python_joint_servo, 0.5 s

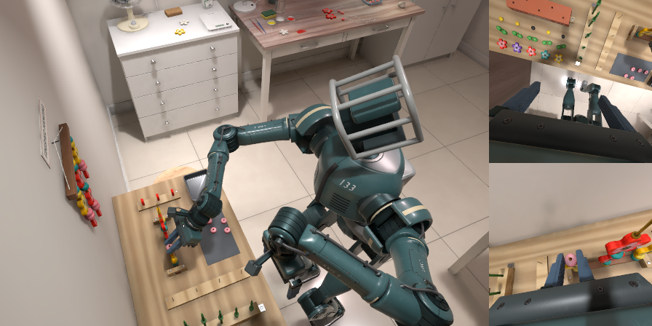R joints 79 25 -81 89 39 -74 -112, 638 -88 144, 71 -1 -71, -2 -100 -1, 22. L joints 130 43 -98 95 121 -107 54, 416 206 369, 0 0 -100, 0 -100 0, 110. Torso joints 353. Base. Camera 633 484 1165, -27 -59 -76, -91 40 0
right.servo_j([1.371, 0.437, -1.409, 1.545, 0.675, -1.297, -1.956])
right.gripper.move(0.022)
left.servo_j([2.264, 0.752, -1.704, 1.650, 2.111, -1.870, 0.948])
left.gripper.move(0.110)
torso.move(0.353)
base.move(0.000, 0.000, 0.000)

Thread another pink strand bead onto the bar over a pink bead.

right.servo_j([1.346, 0.436, -1.421, 1.538, 0.649, -1.275, -1.942])
right.gripper.move(0.037)
